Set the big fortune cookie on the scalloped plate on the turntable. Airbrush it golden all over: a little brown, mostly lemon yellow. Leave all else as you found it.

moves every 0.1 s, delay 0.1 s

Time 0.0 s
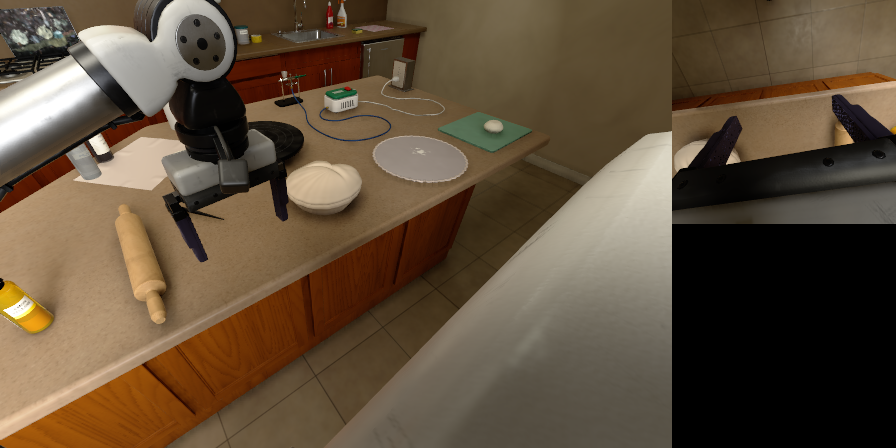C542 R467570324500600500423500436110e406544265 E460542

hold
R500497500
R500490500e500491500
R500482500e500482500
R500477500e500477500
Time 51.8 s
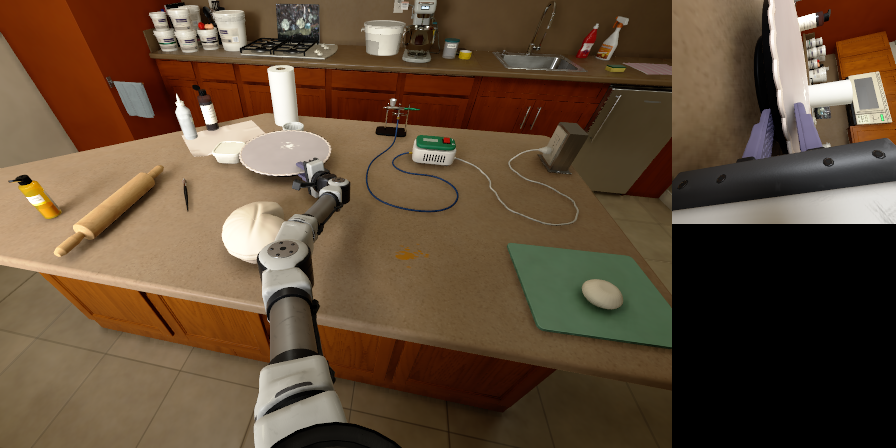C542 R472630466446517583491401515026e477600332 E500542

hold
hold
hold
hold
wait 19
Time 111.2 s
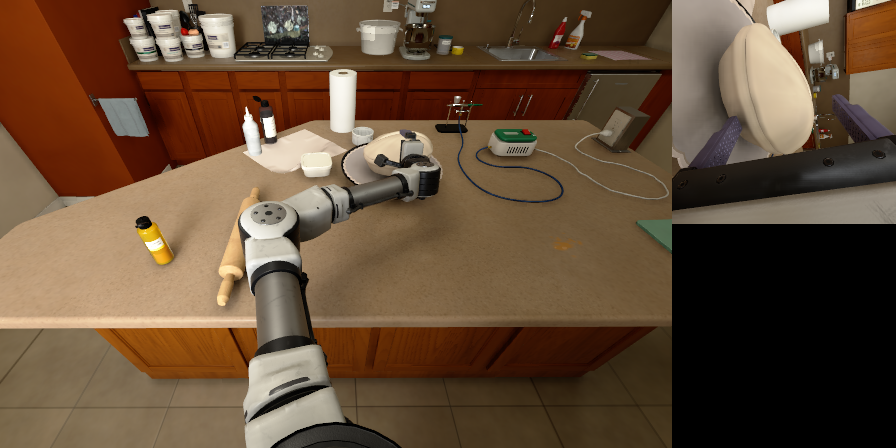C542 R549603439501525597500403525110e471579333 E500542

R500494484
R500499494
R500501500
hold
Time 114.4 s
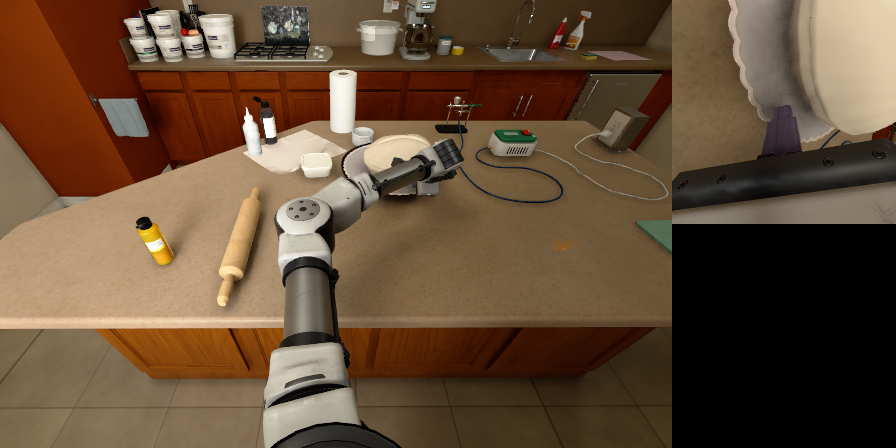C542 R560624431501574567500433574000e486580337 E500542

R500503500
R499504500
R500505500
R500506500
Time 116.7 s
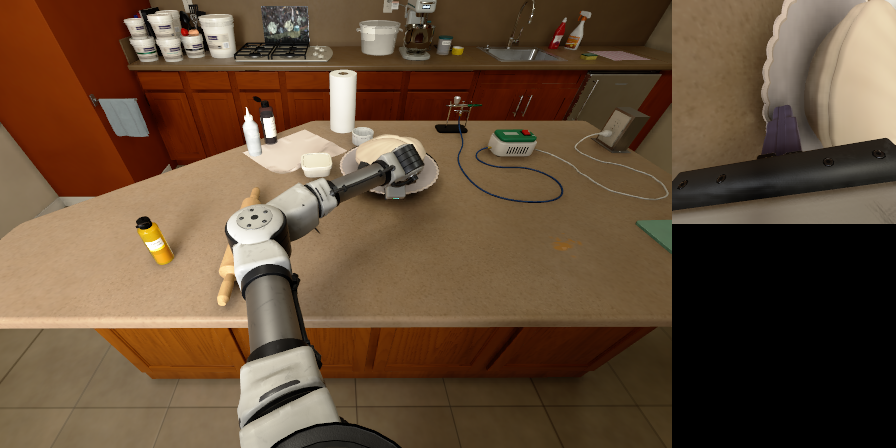C542 R536626432501574567500433574000e466581332 E500542

R473503511
R476503512
R478503511
R485503507
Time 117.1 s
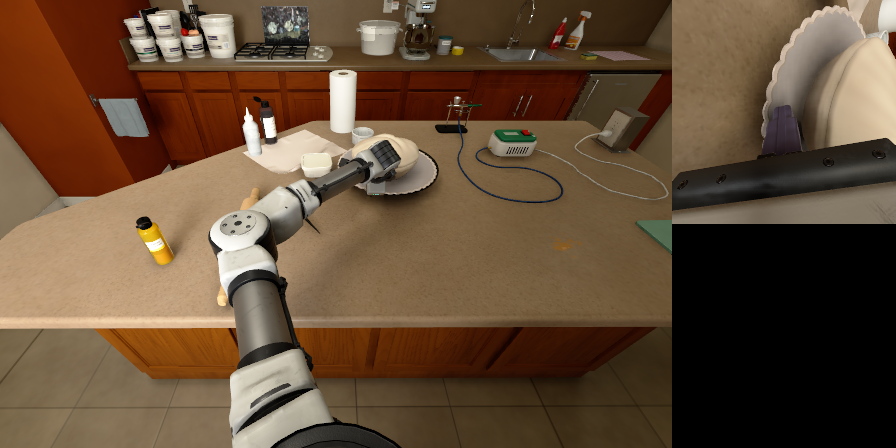C542 R525626436501574567500433574000e462582330 E500542

hold
hold
hold
R499491500e501492501
R499479497e498485500
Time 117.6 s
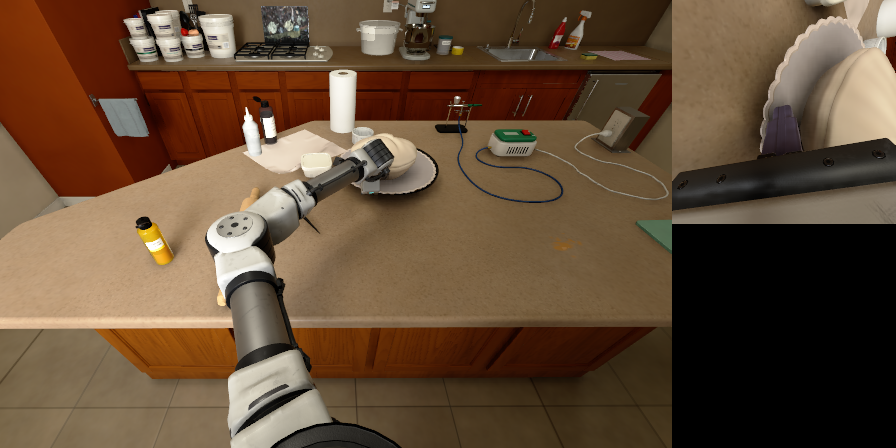C542 R524626437501574567500433574000e462581330 E500542

R500466487500500501500e493480497
R501460476500500501540e488477494
R507456477499500501540e492476494
R515455484499500500540e503475499
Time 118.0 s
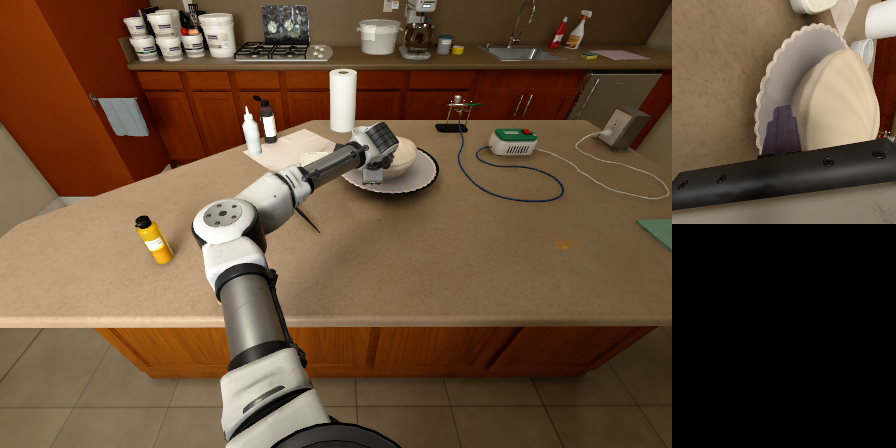C542 R524611431500574567501433574000e458571328 E500542

R522455490499500500540e515474504
R526455494498500500540
R528453496498500500540
R528453497499500500540
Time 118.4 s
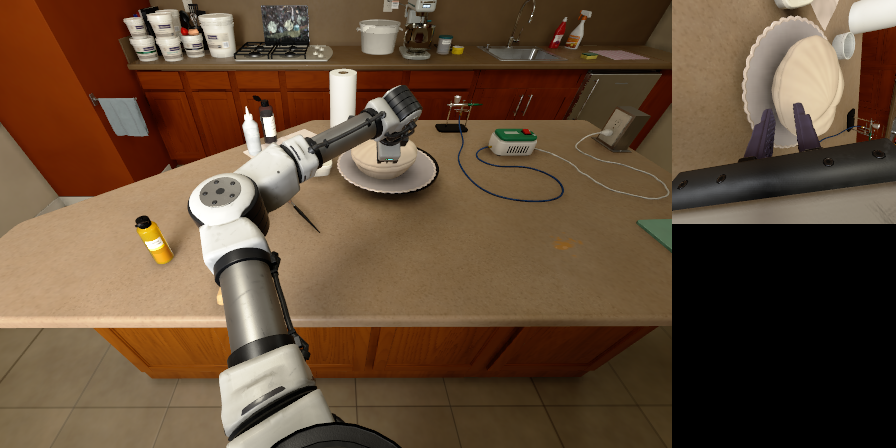C542 R534591427500576565501435576038e467561330 E500542

R527454496499500500540e529475504
R525457497499500500529e529475502
R516472498
R506491499
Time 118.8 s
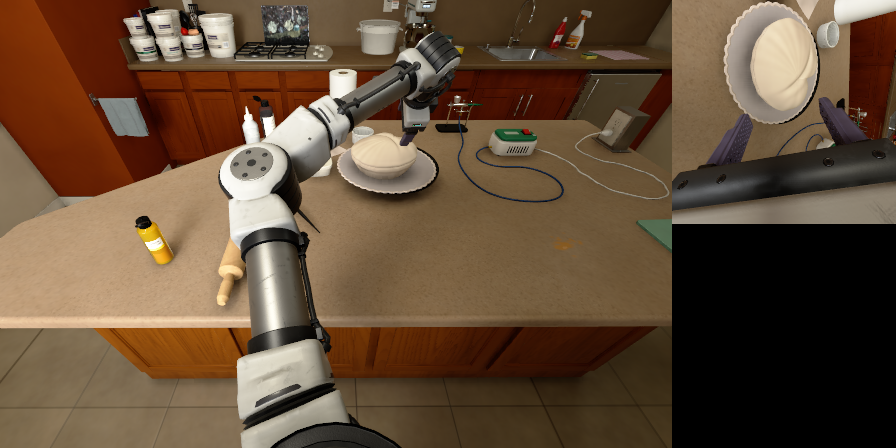C542 R543574426500577564501436577088e476553331 E500542

hold
hold
hold
hold
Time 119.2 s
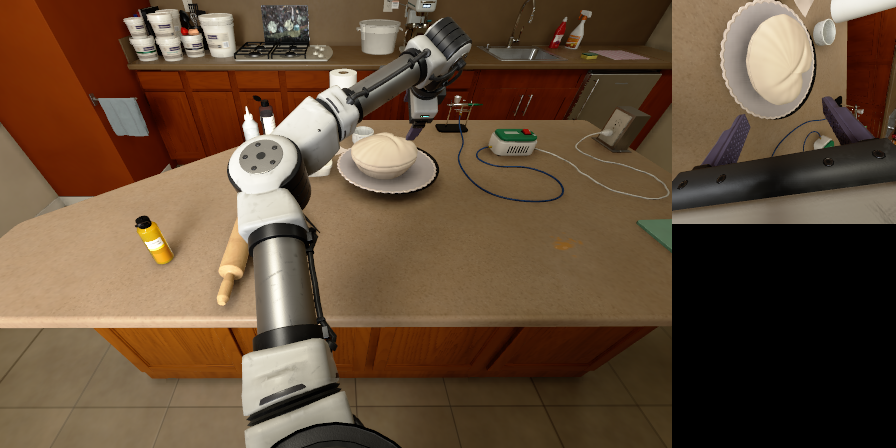C542 R545572425500577564500436577088e478552331 E500542

R478502501498501507500
R457503501497501514500
R448503501497501517500e483491492
R449503500497501518500e483491491
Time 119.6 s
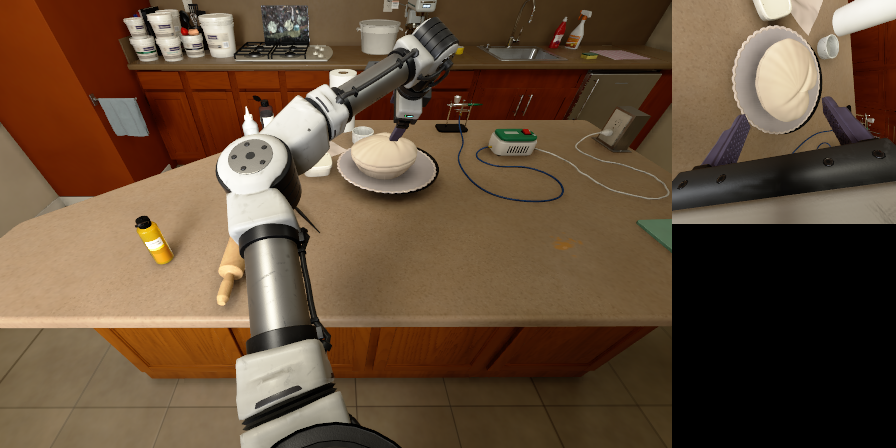C542 R531573426488578562512439578088e473550329 E500542

R449503500496501518500e484492491
R449503500496501517500e485493492
R449502500497501517500e484494491
R449503500497501517500e485494492
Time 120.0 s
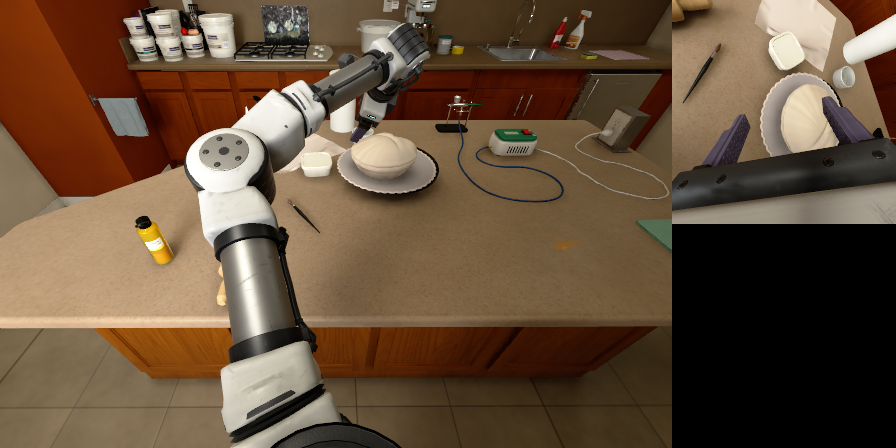C542 R509574426469575559528448581088e466547325 E500542

R449503501496501517500e485501494
R449502501497501517500e484506495
R449502501497501517500
R449502500497501517500
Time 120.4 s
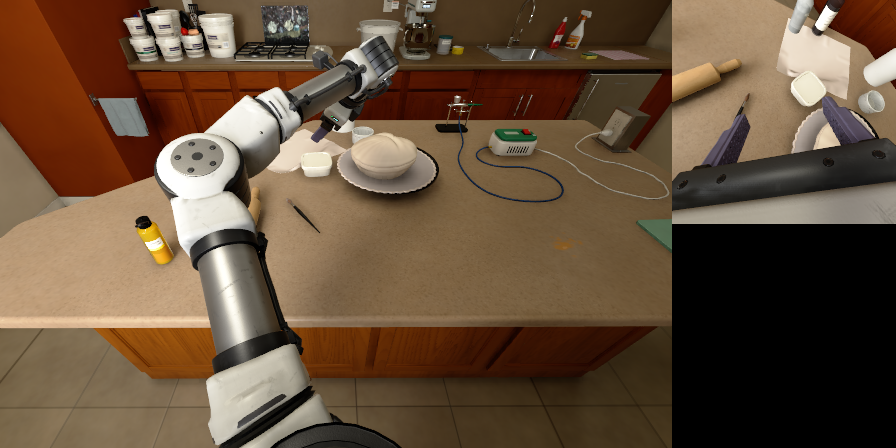C542 R487575427452567556541461582088e459548322 E500542

R450501500497501517500
R450501501497501518500
R449501501497501518500e485505494
R449501501497501517500e484506493
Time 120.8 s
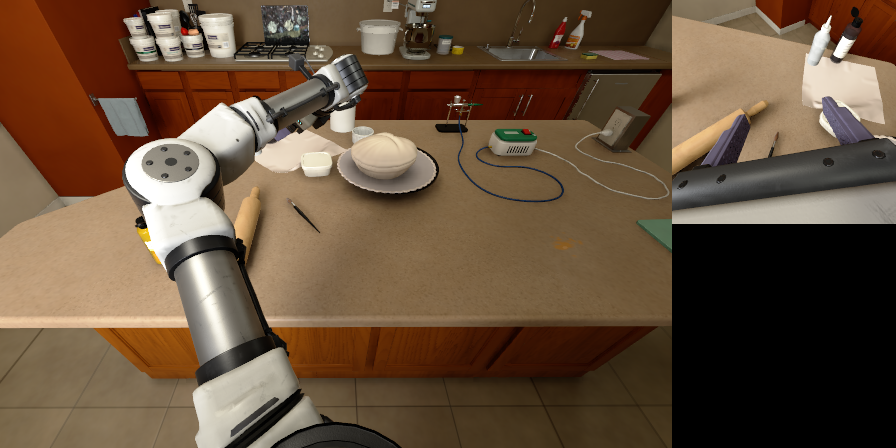C542 R465575427437555554551477583088e452548319 E500542

R450501500497501517500
R450500500497501517500
R450500501497500517500
R454501501497500516500
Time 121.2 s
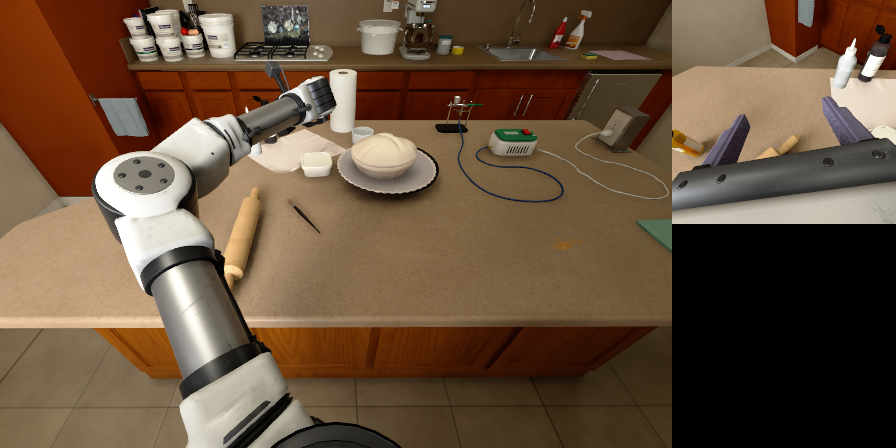C542 R443575428425540553556494583088e446550315 E500542

R471501500498501510500
R490500500
hold
hold
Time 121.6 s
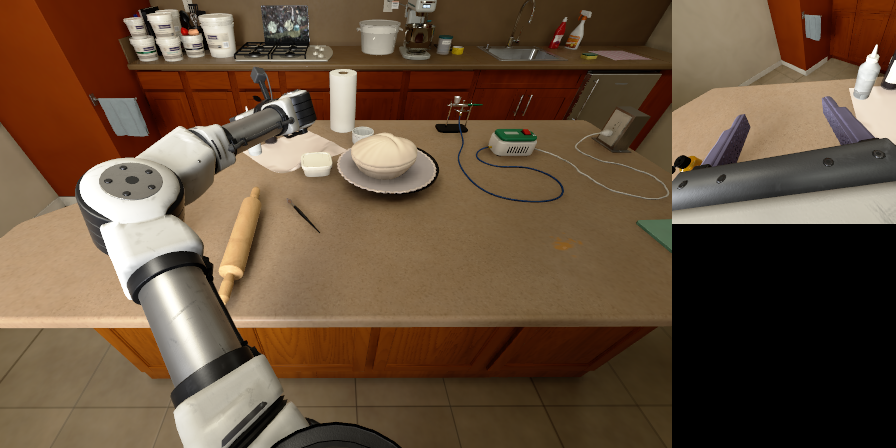C542 R436576428423534553557501582088e444550314 E500542

hold
hold
B502500500
B509498500
B519497500
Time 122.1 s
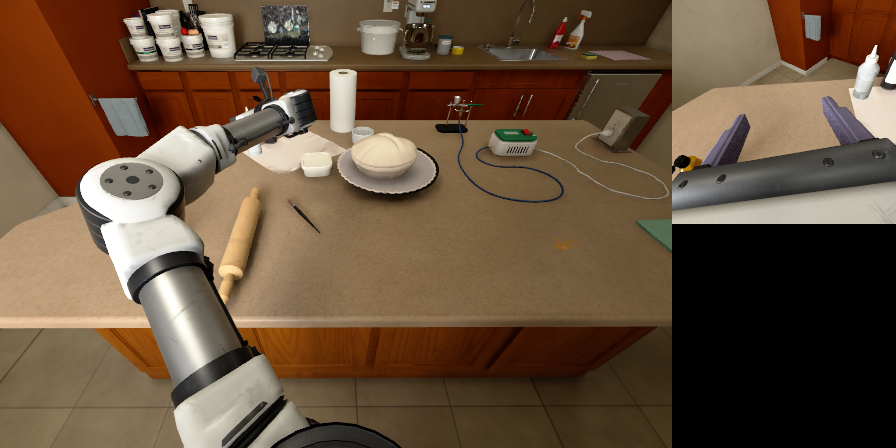C542 R436575428423534553557500582088e444550315 E500542

B529495499
B538493499
B546492499
B553491500
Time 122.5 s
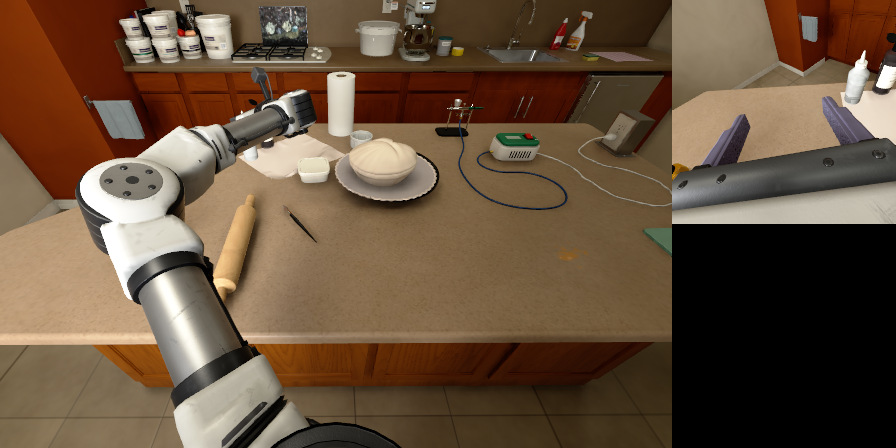C542 R436576428423534553557500582088e444550317 E500542

B559490499
B563489499
B566488499
B568488499
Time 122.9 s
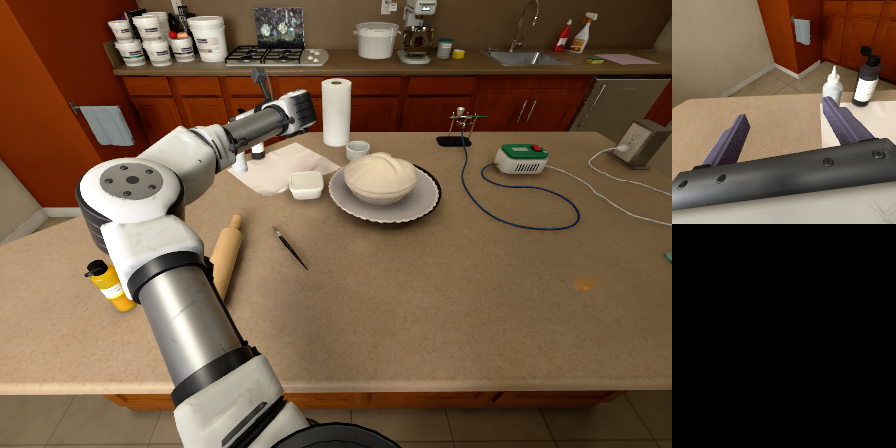C542 R436576428423534553557500582088e444550317 E500542

B569488499
B567488499
B564489499
B559490499
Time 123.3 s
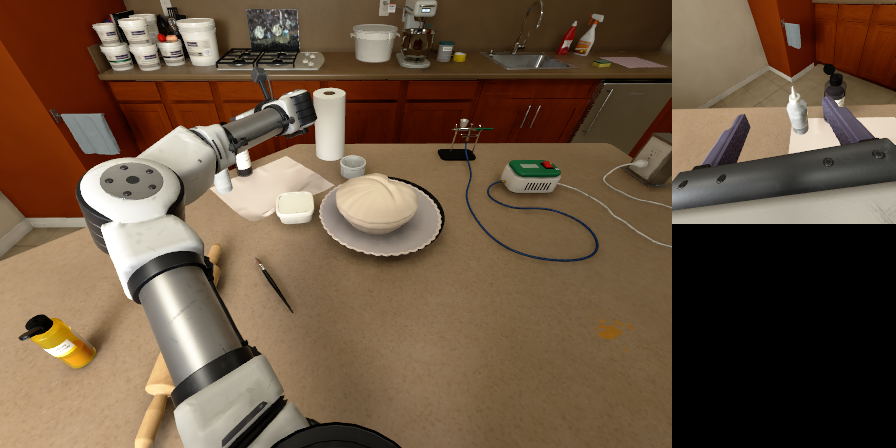C542 R436576428423535553557500582088e444550317 E500542

B554491499
B547491499
B539493500
B530495500
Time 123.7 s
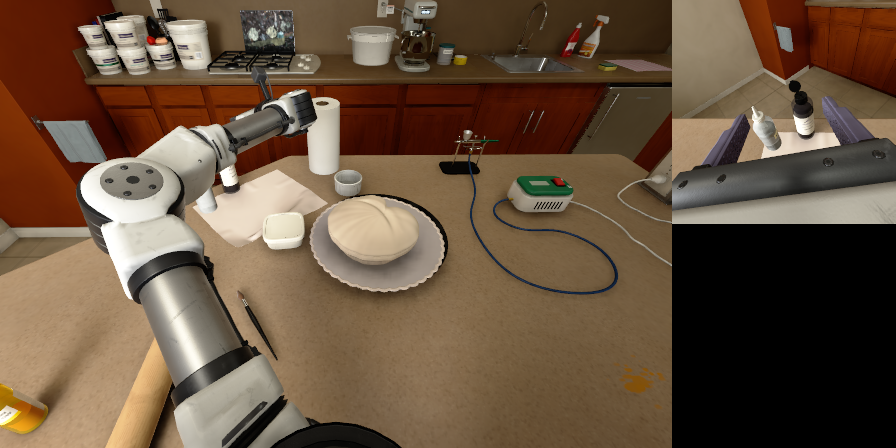C542 R436576428423535553557501582088e444550315 E500542

B521496500
B512498500
hold
hold
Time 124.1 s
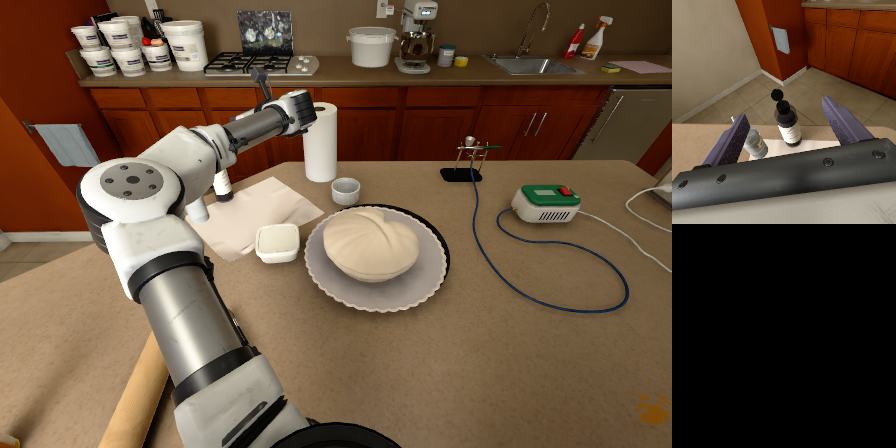C542 R436576428423534553557501582088e444550313 E500542

hold
hold
hold
hold
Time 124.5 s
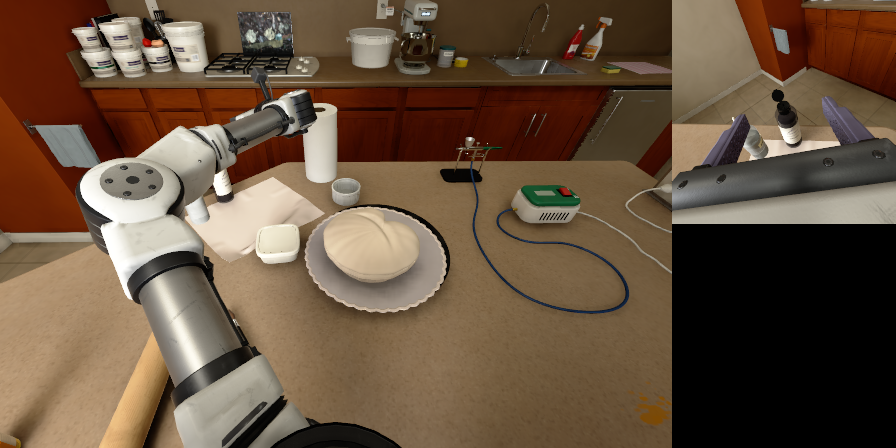C542 R436576428423534553557500582088e444550314 E500542

hold
R489517503
R478535506500499500500
R472545508
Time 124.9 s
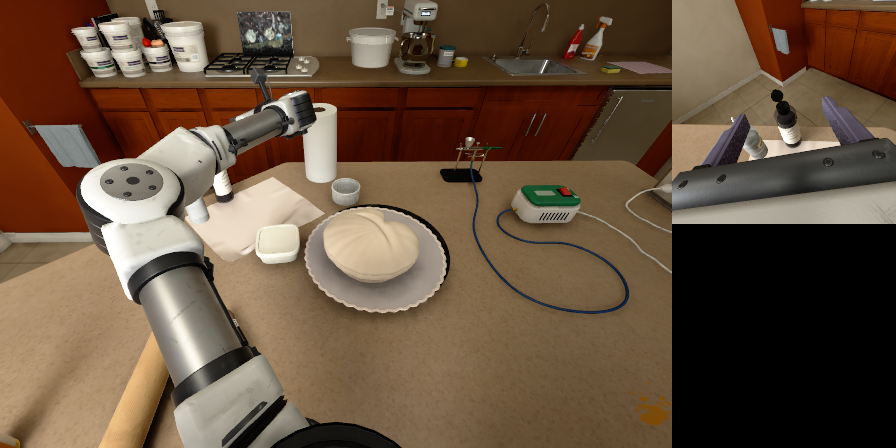C542 R433580429422534553557500582088e442554314 E500542

R473543508501499500500
R473542507501499500500e497523504
R475539506500499500500
R485525504
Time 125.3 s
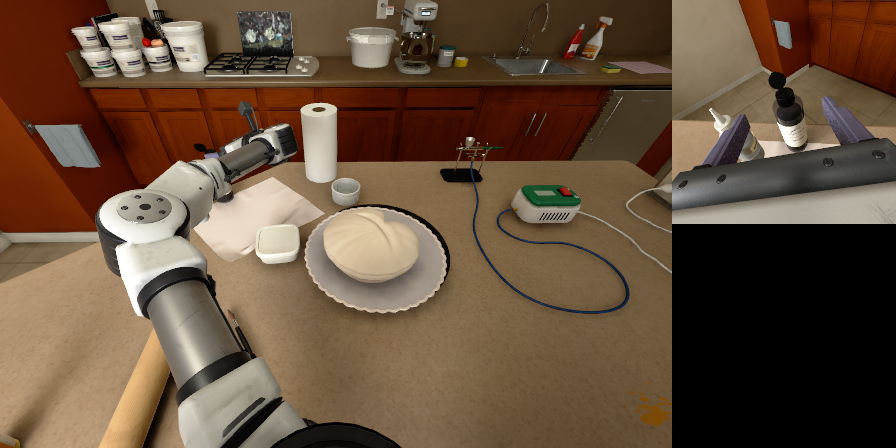C542 R421599432422534552555500583088e441564316 E500542

R495509502
hold
hold
R494510506
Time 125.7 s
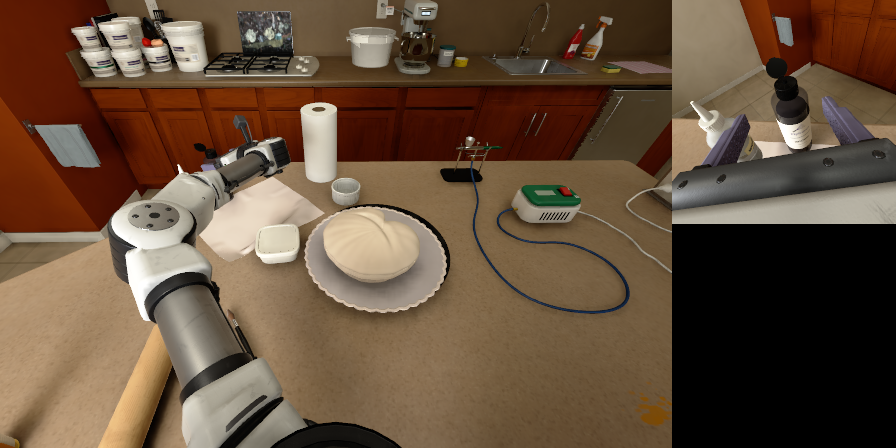C542 R419603433421534552555500584088e441566316 E500542

R488521513
R485526515
R485523515501500500500
R484516513
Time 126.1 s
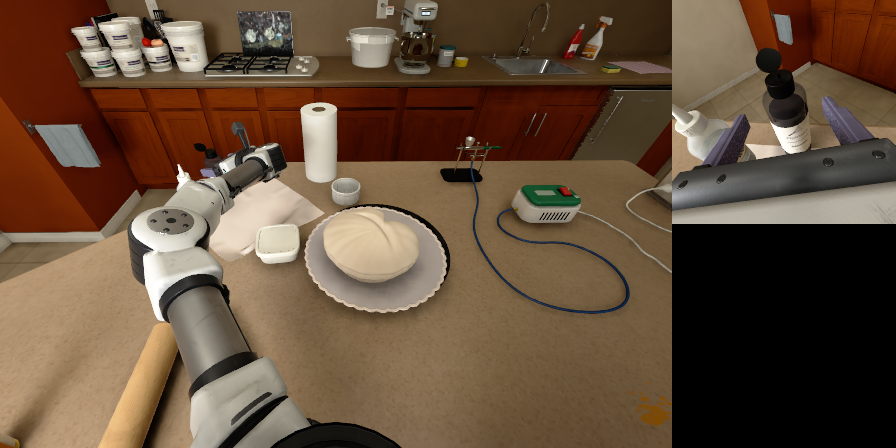C542 R414611438421534551555500584088e445573320 E500542

R484511512
R482508511
R484508510
R490504506
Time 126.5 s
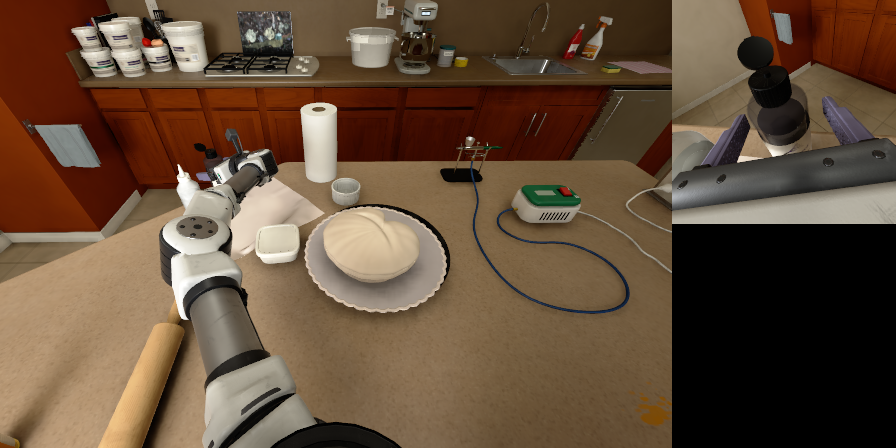C542 R407616443421534551555500584088e450579324 E500542

hold
hold
R500500500
R500500500500500500497
hold
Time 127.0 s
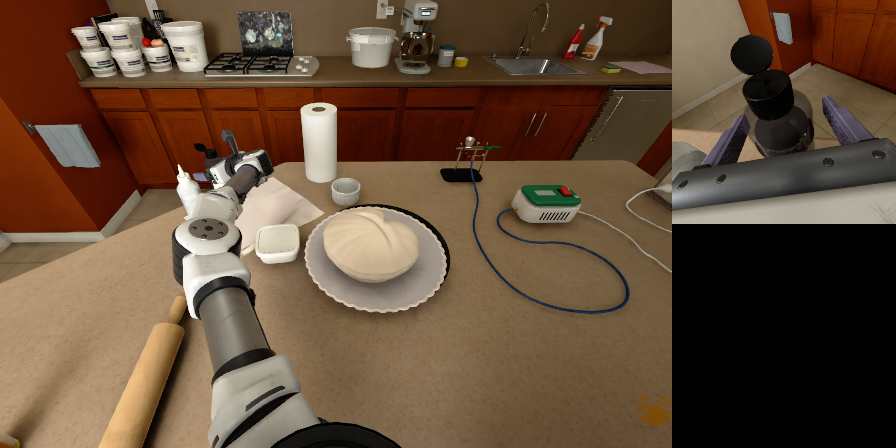C542 R405617444421534552555500584088e451580324 E500542

R500500500
hold
R500500500500500500497
hold
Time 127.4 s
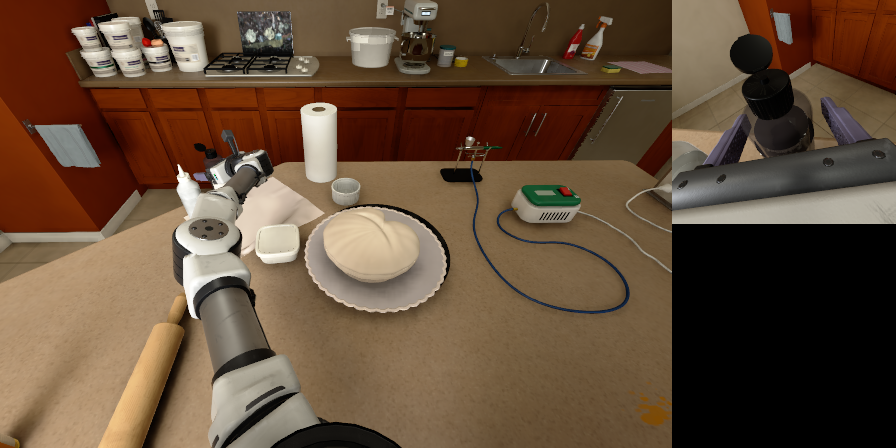C542 R405617444421534552555500584082e451580324 E500542

R500500500500500500497
hold
R500500500500500500497
hold
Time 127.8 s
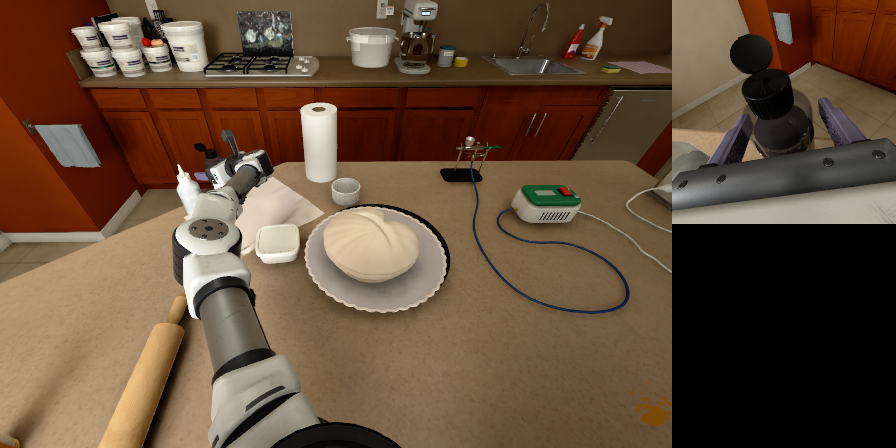C542 R405617444421534552555500584076e451580324 E500542

R500500500500500500497
hold
R500500500500500500497
hold
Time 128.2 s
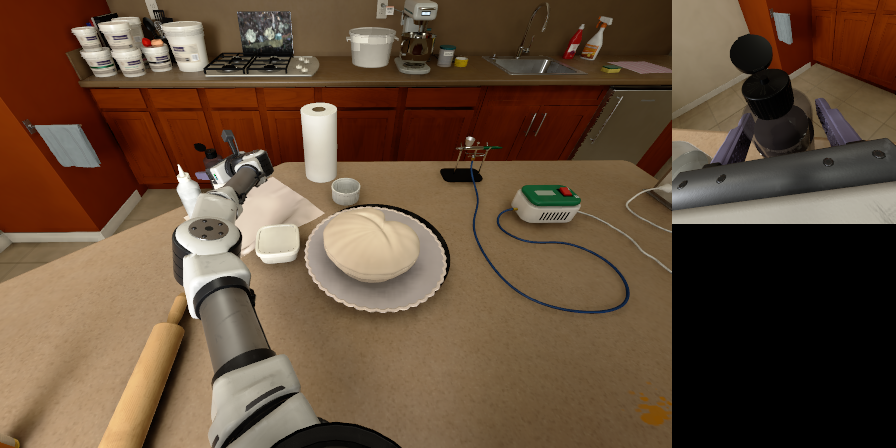C542 R405617444421534552555500584070e451580324 E500542

R500500500500500500497
hold
R500500500500500500497
hold
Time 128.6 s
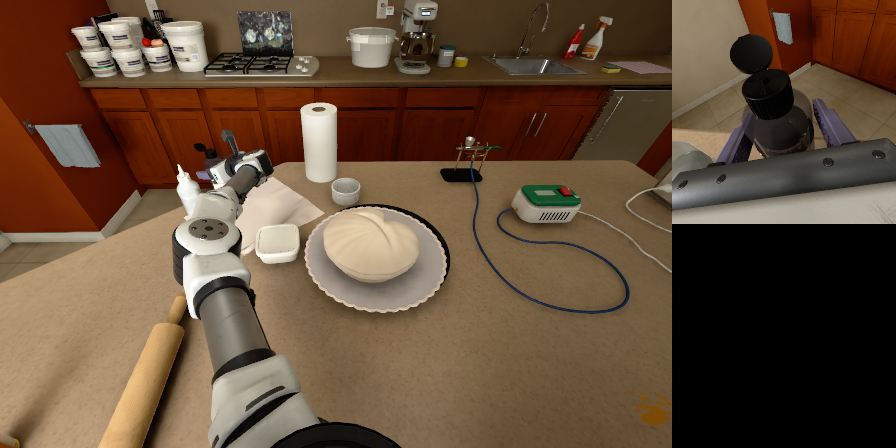C542 R405617444421534552555500584064e451580324 E500542

R500500500500500500497
hold
R500500500500500500497
hold
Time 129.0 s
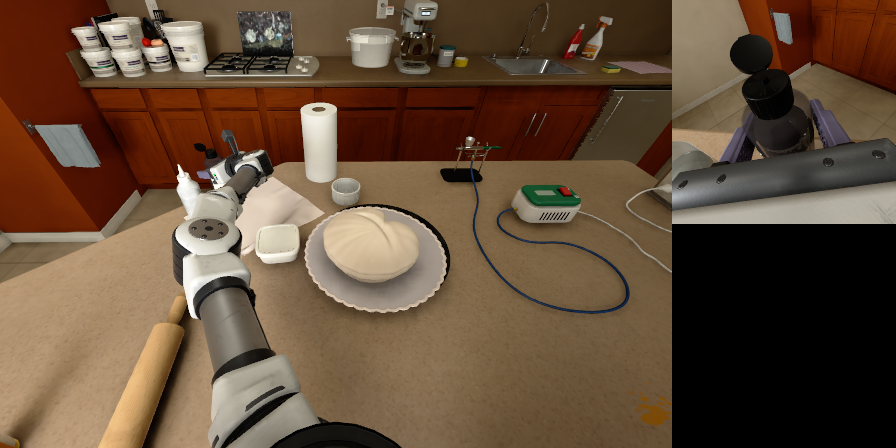C542 R405617444421534552555500584058e451580324 E500542

R500500500500500500497
hold
R500500500500500500497
hold
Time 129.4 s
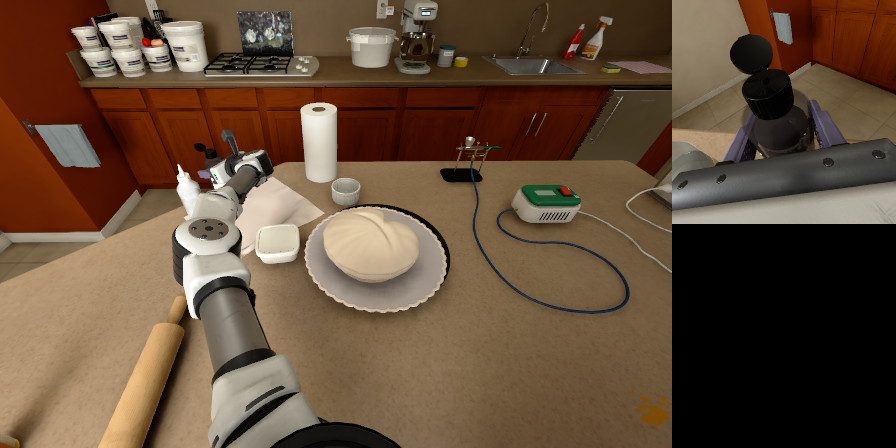C542 R405617444421534552555500584053e451580324 E500542

R500500500500500500497
hold
hold
hold
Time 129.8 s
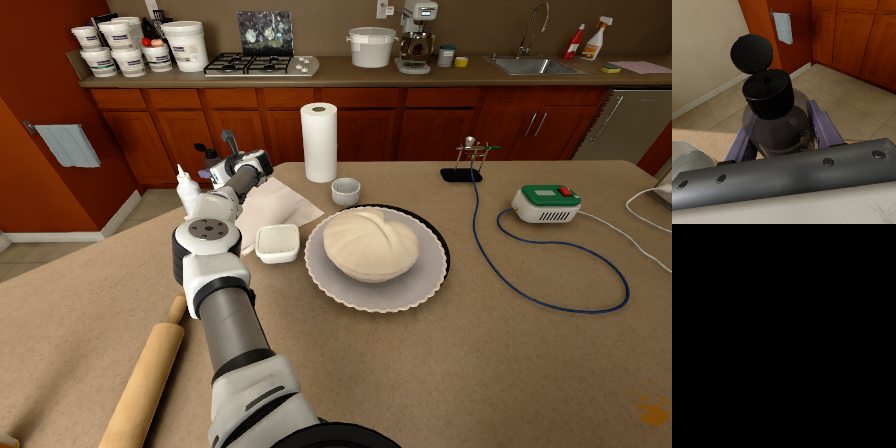C542 R405617444421534552555500584053e451580324 E500542

R503481499
R506462497e493474494
R508452495
R509453494500500499500
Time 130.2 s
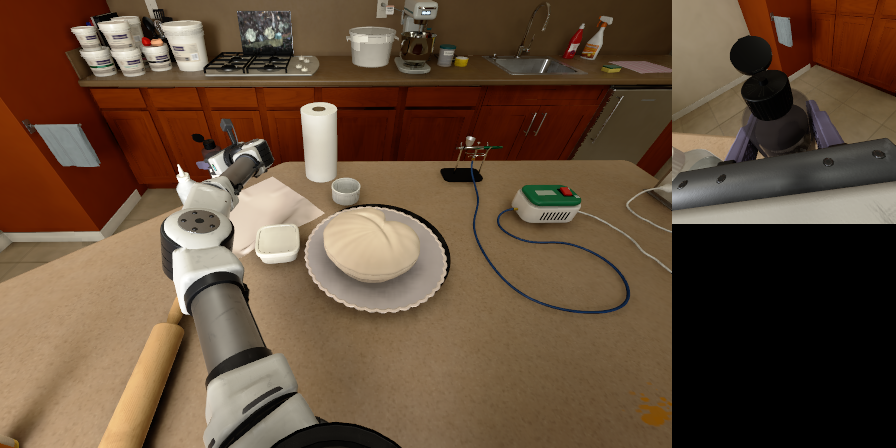C542 R407604443421534552555500584052e449572323 E500542

R514458494
R518461493
R526466491
R532470490500501500500
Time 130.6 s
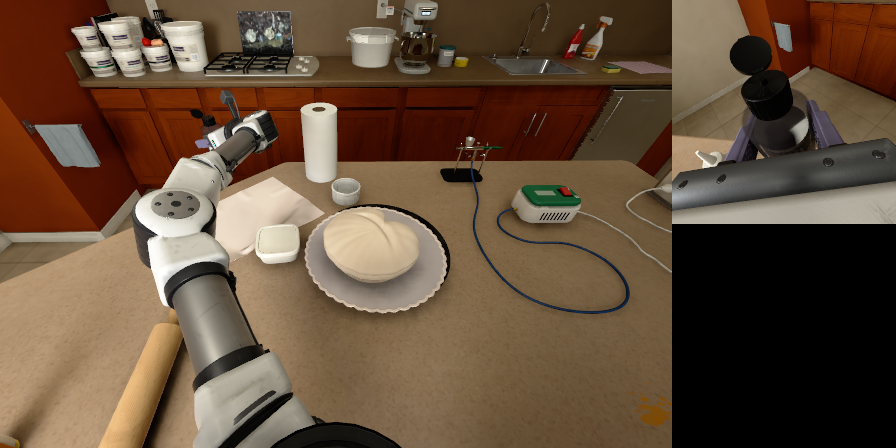C542 R415588440422535552555499584052e446562319 E500542

R538477493500505500500e498478494
R543484496500509500500
R548491499500513501500
R552496501500517500500
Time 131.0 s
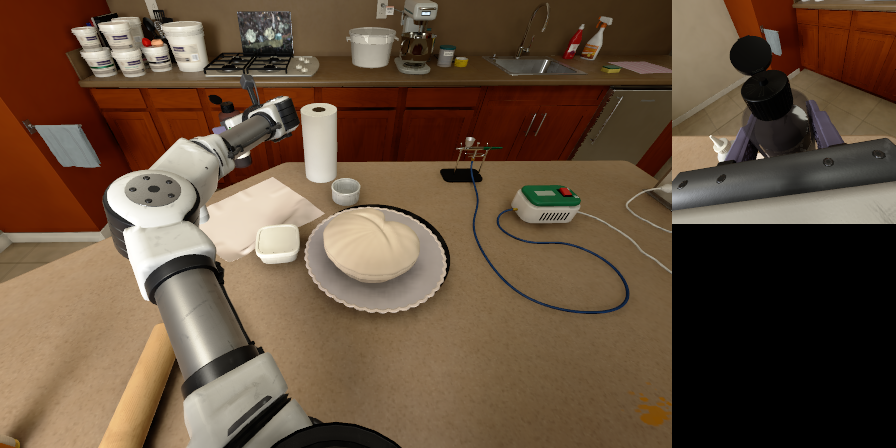C542 R433581438429534561565500576052e444555316 E500542

R554499503500519500500
R554499503500519500500e495493493
R556499503500519500500e498493495
R556499502500519500500e499495497
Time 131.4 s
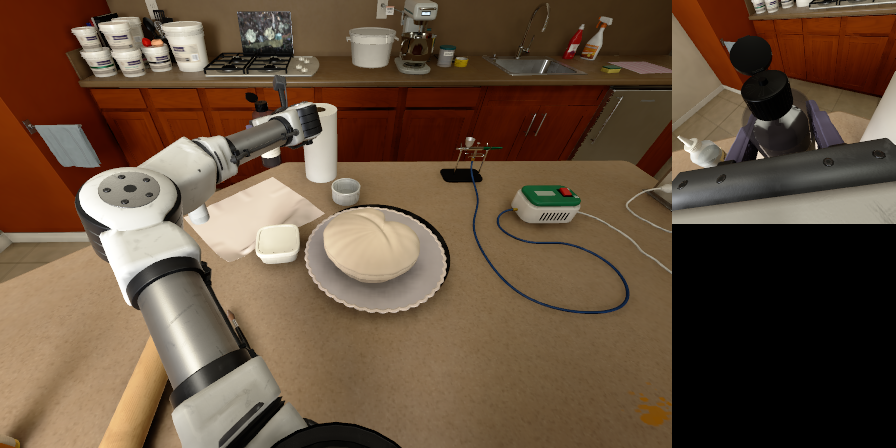C542 R457581438448535578583500555052e442552313 E500542

R555500501500519500500e499498498
R555499501501519500500e499500499
R555499501501519500500e501500501
R555499501500519500500e503500503
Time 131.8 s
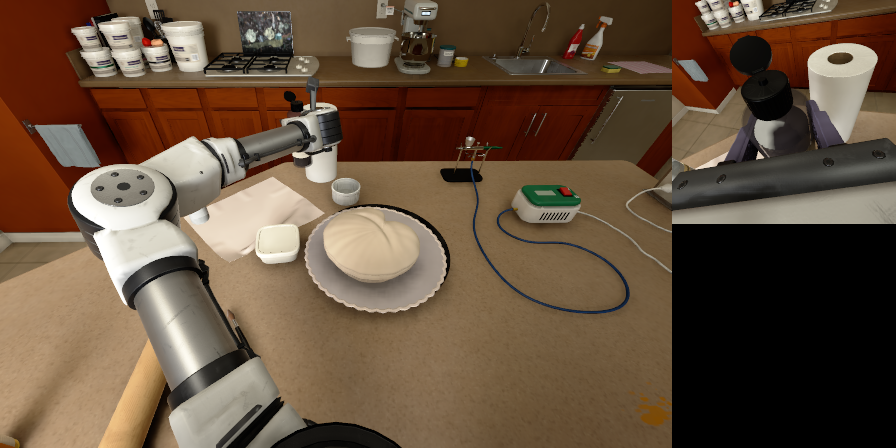C542 R477581439469534589594499533052e442551313 E500542

R556498501500519500500e504500503
R556499500500520500500e506500505
R556499499500520500500
R552499499500518500500
